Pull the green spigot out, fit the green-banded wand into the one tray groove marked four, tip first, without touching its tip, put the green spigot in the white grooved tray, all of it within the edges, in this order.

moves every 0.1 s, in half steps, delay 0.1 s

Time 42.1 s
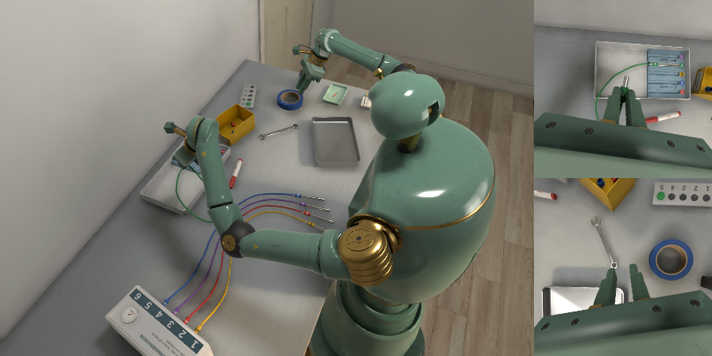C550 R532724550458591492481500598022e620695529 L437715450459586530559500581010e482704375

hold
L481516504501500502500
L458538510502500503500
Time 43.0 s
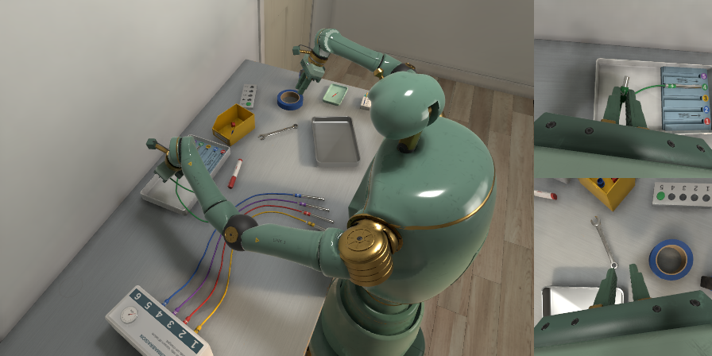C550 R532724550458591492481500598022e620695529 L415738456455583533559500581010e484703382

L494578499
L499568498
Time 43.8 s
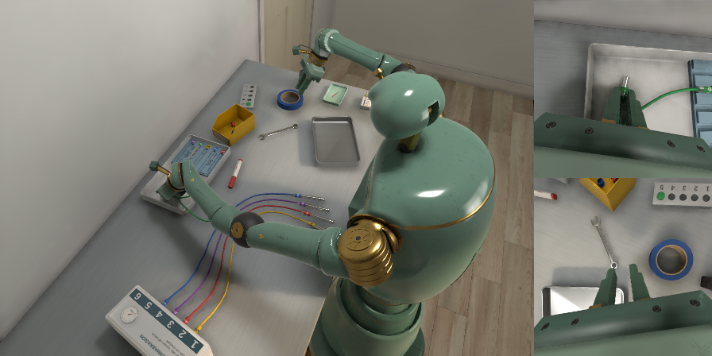C550 R532724550458591492481500598022e620695529 L414758457454582534559500581010e487707384

hold
L500498500500500500514
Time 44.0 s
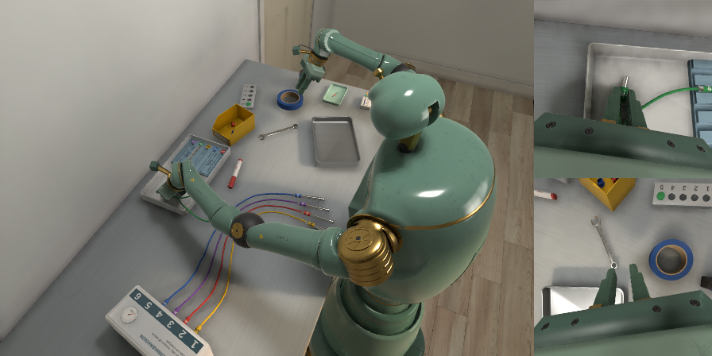C550 R532724550458591492481500598022e620695529 L414758457454582534559500581010e487707384

hold
hold
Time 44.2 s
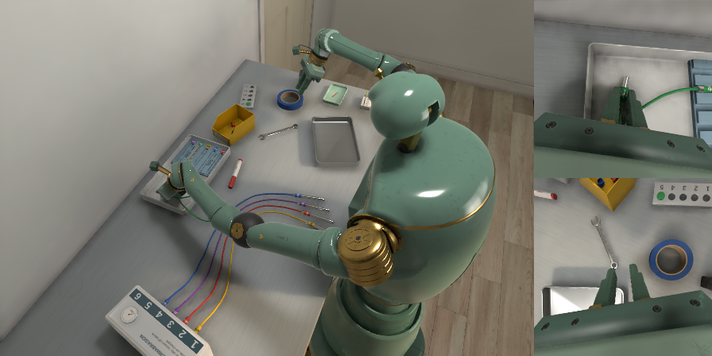C550 R532724550458591492481500598022e620695529 L414758457454582534559500581024e487707384

hold
hold
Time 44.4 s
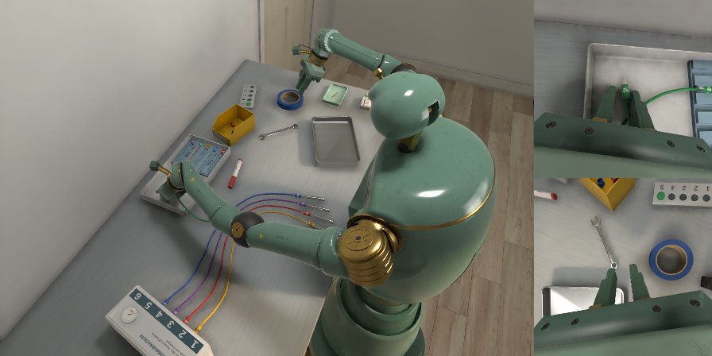C550 R532724550458591492481500598022e620695529 L414758457454582534559500581024e487707384

hold
hold
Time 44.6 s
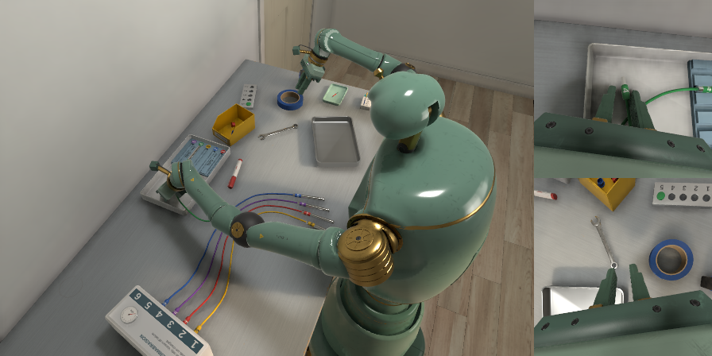C550 R532724550458591492481500598022e620695529 L414758457454582534559500581024e487707384

hold
hold
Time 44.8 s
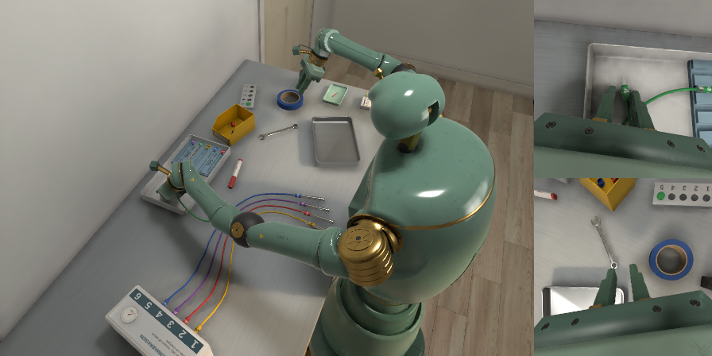C550 R532724550458591492481500598022e620695529 L414758457454582534559500581024e487707384

L500494497
L500472497
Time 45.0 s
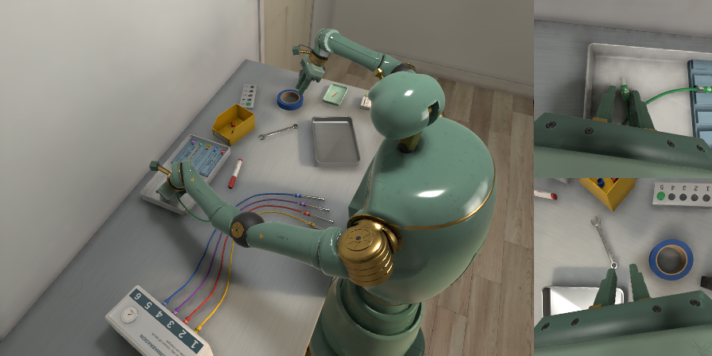C550 R532724550458591492481500598022e620695529 L414758457454582534559500581024e487707384

L502444496
L509420491
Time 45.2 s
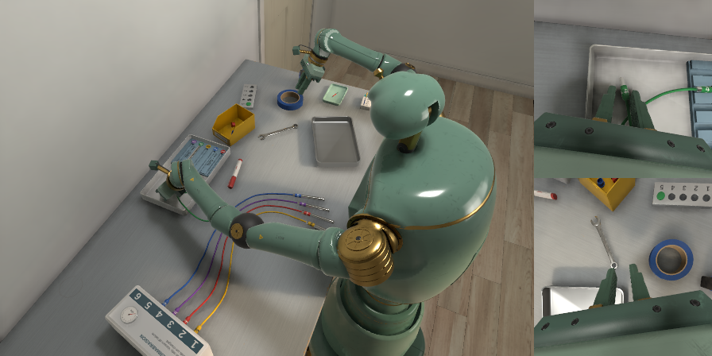C550 R532724550458591492481500598022e620695529 L414754456453582534559500581024e486706382

L520410483
L538416471
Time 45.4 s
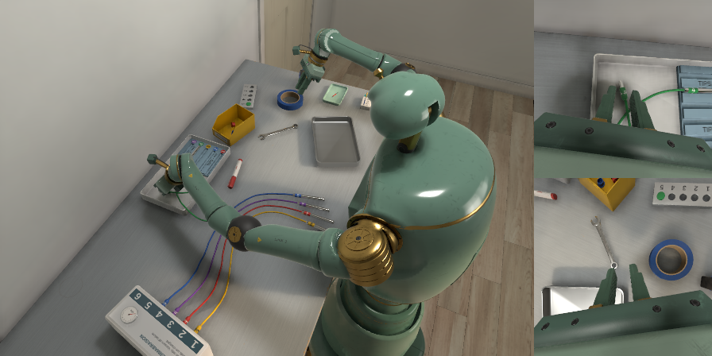C550 R532724550458591492481500598022e620695529 L415744455453582534559500581024e484707378

L550430460
L545452463
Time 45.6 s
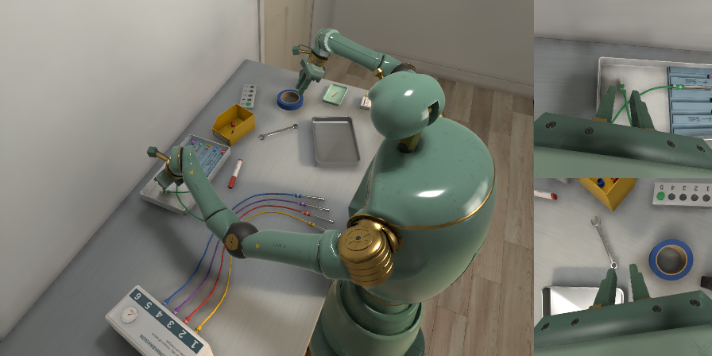C550 R532724550458591492480500598022e620695529 L420735451453581534559500581024e483709372

L532470475
L516486489
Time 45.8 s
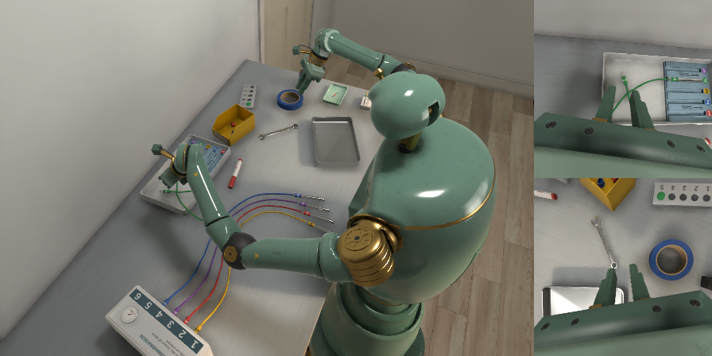C550 R532724550458591492480500598022e620695529 L424730448453581534559500581024e482711368

hold
hold
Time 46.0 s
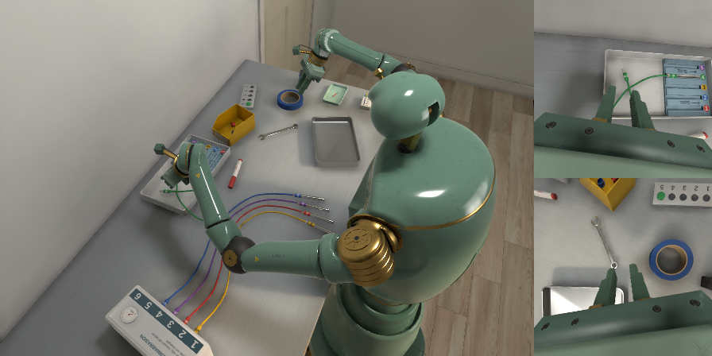C550 R532724550458591492481500598022e620695529 L425729447453582534559500581024e482711368

hold
hold
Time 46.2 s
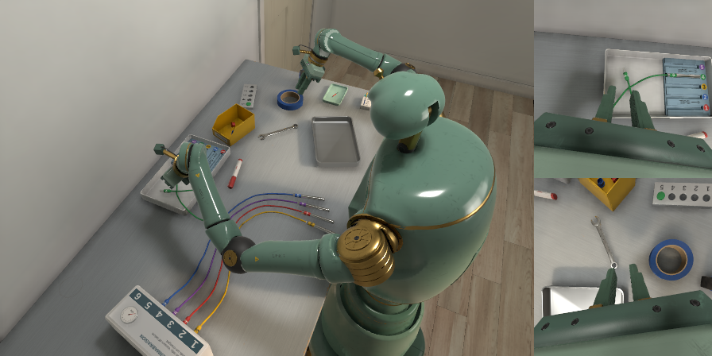C550 R532724550458591492481500598022e620695529 L425729447453582534559500581024e482711368

hold
hold
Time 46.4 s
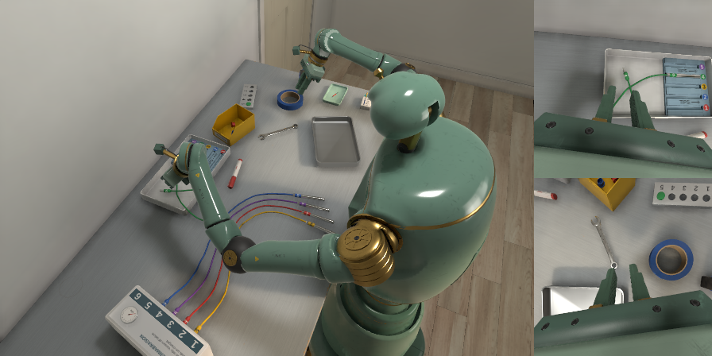C550 R532724550458591492481500598022e620695529 L425729447453582534559500581024e482711368

hold
hold
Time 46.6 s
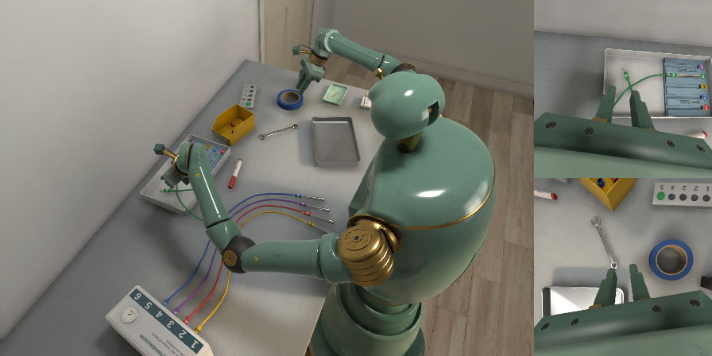C550 R532724550458591492481500598022e620695529 L425729447453582534559500581024e482711368

hold
hold
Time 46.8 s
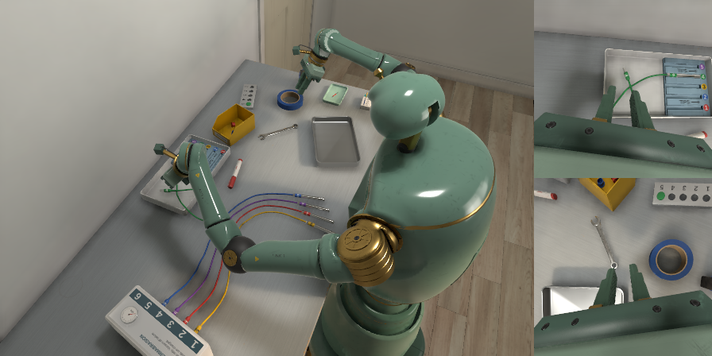C550 R532724550458591492481500598022e620695529 L425729447453582534559500581024e482711368

hold
hold
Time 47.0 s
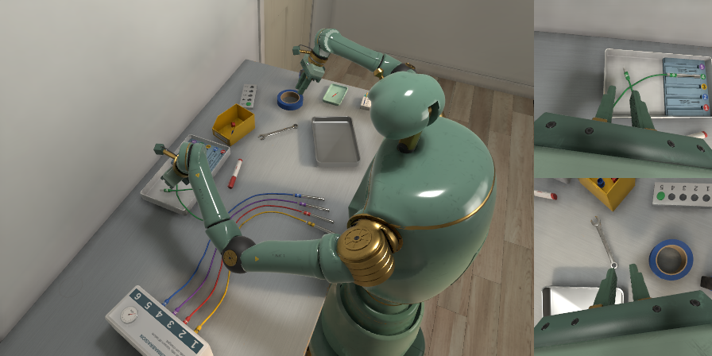C550 R532724550458591492481500598022e620695529 L425729447453582534559500581024e482711368

hold
hold
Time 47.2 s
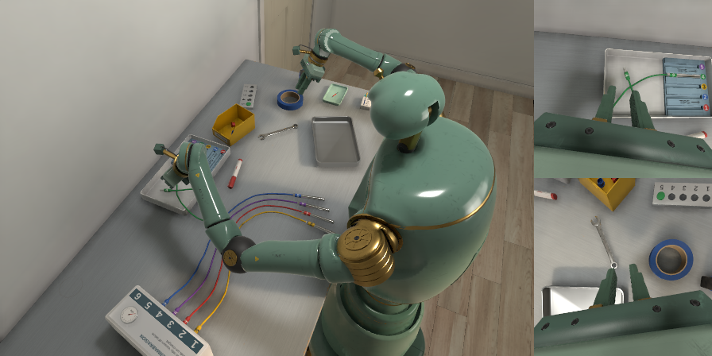C550 R532724550458591492481500598022e620695529 L425729447453582534559500581024e482711368

hold
hold
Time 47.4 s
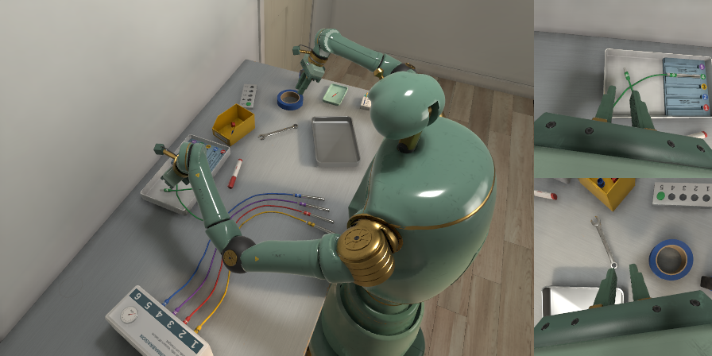C550 R532724550458591492481500598022e620695529 L425729447453582534559500581024e482711368

hold
hold
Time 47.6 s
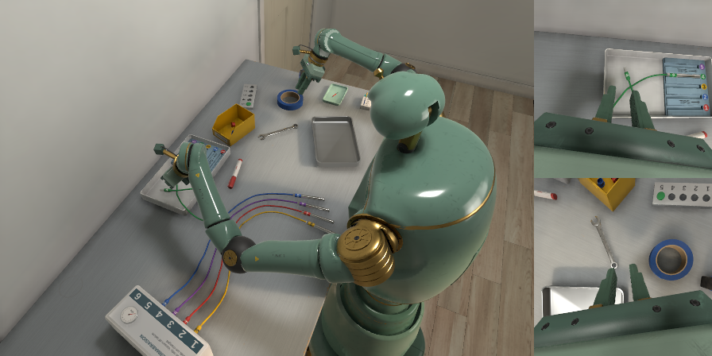C550 R532724550458591492481500598022e620695529 L425729447453582534559500581024e482711368

hold
hold
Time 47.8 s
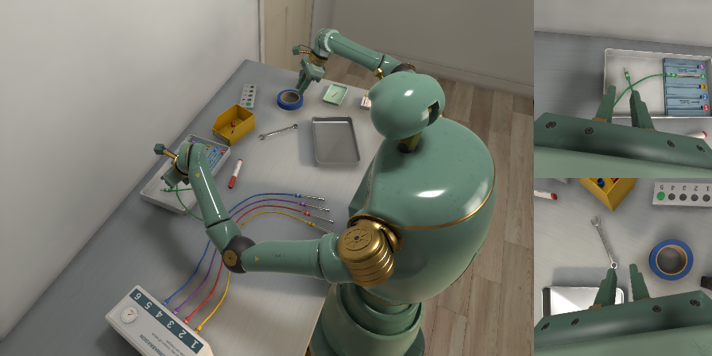C550 R532724550458591492481500598022e620695529 L425729447453582534559500581024e482711368

hold
hold
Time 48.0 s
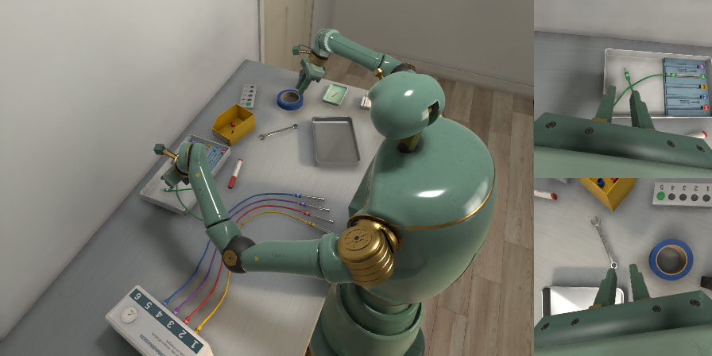C550 R532724550458591492481500598022e620695529 L425729447453582534559500581024e482711368

hold
hold
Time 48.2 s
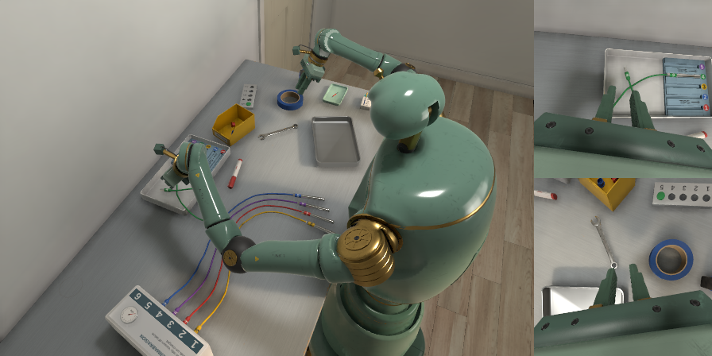C550 R532724550458591492481500598022e620695529 L425730447453582534559500581024e482711368

hold
hold
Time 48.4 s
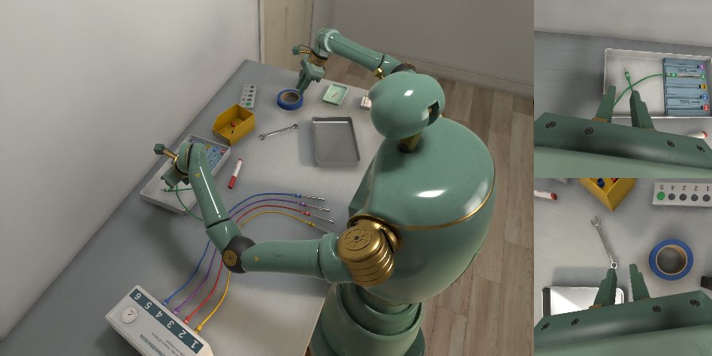C550 R532724550458591492481500598022e620695529 L425729447453582534559500581024e482711368

hold
hold
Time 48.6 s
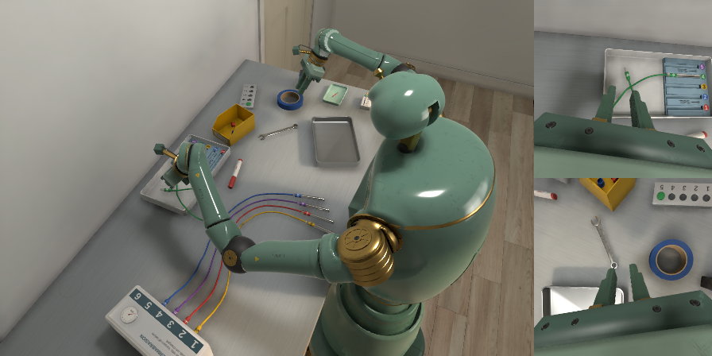C550 R532724550458591492481500598022e620695529 L425729447453582534559500581024e482711368

hold
hold
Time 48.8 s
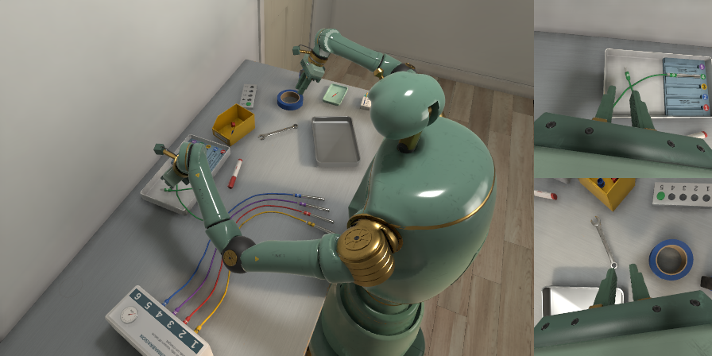C550 R532724550458591492481500598022e620695529 L425729447453582534559500581024e482711368

hold
hold
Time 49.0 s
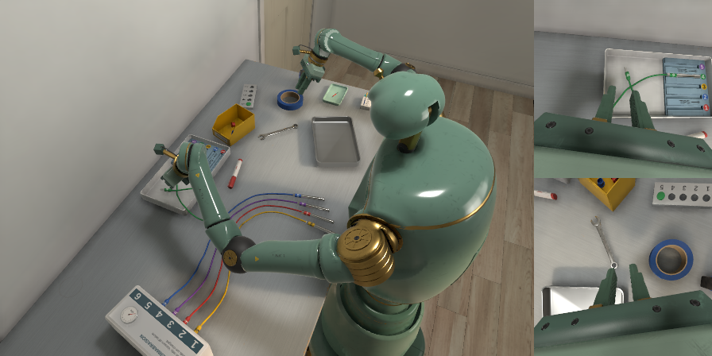C550 R532724550458591492481500598022e620695529 L425729447453582534559500581024e482711368

hold
hold
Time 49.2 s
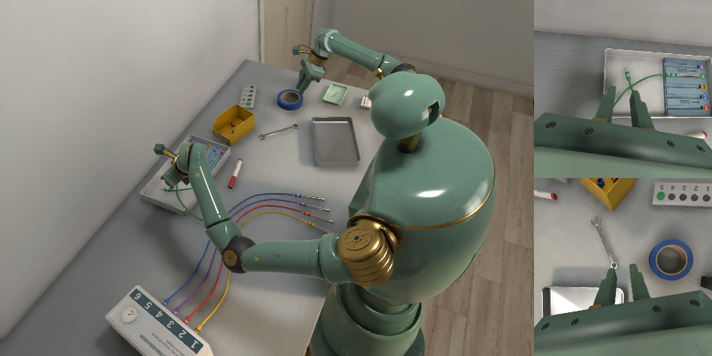C550 R532724550458591492481500598022e620695529 L425729447453582534559500581024e482711368

hold
hold
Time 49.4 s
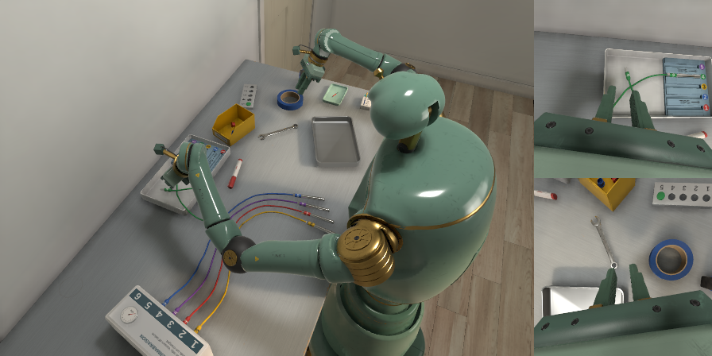C550 R532724550458591492481500598022e620695529 L425729447453582534559500581024e482711368

hold
hold
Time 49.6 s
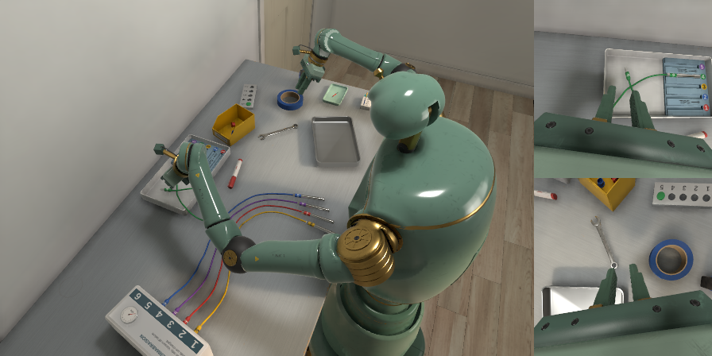C550 R532724550458591492481500598022e620695529 L425729447453582534559500581024e482711368

hold
hold
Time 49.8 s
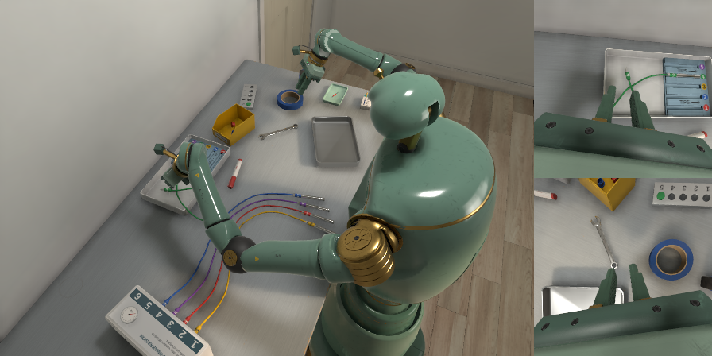C550 R532724550458591492481500598022e620695529 L425729447453582534559500581024e482711368

hold
hold
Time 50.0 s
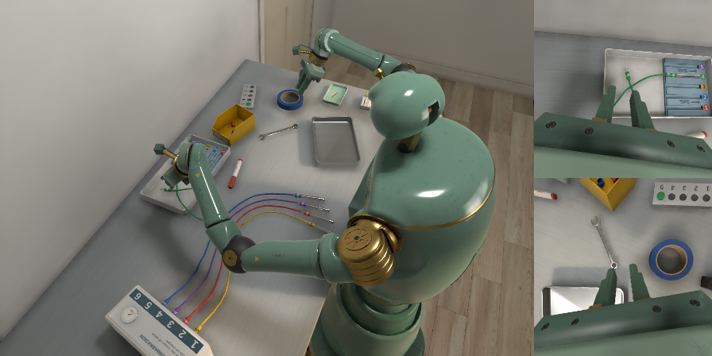C550 R532724550458591492481500598022e620695529 L425729447453582534559500581024e482711368

hold
hold
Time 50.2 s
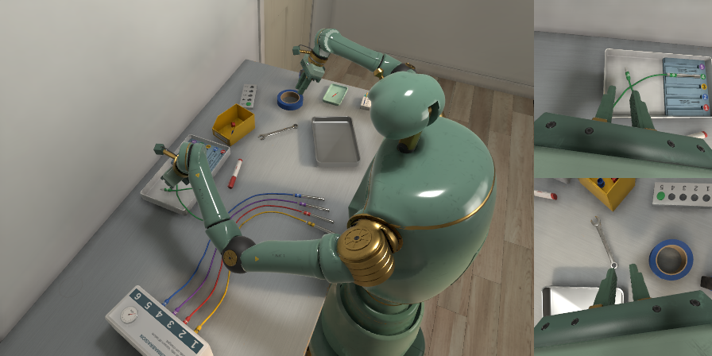C550 R532724550458591492481500598022e620695529 L425729447453582534559500581024e482711368

hold
hold
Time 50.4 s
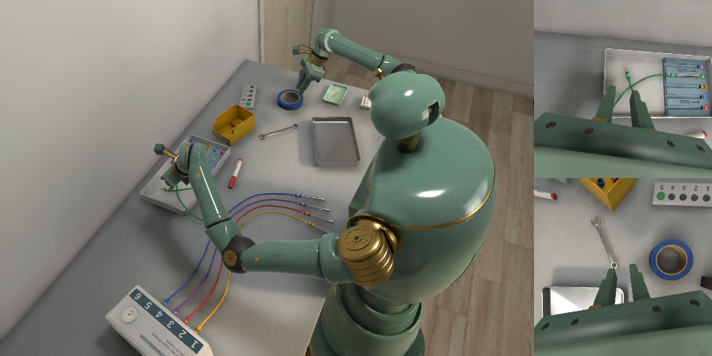C550 R532724550458591492481500598022e620695529 L425729447453582534559500581024e482711368

hold
hold
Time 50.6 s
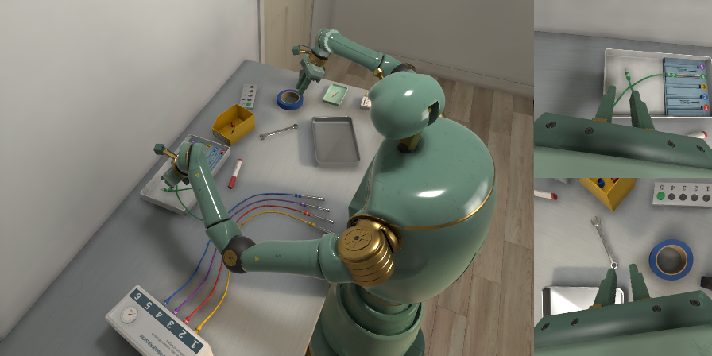C550 R532724550458591492481500598022e620695529 L425729447453582534559500581024e482711368

hold
hold
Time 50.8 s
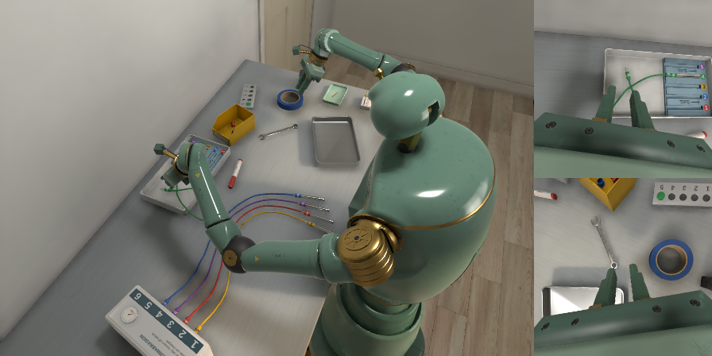C550 R532724550458591492481500598022e620695529 L425729447453582534559500581024e482711368

done
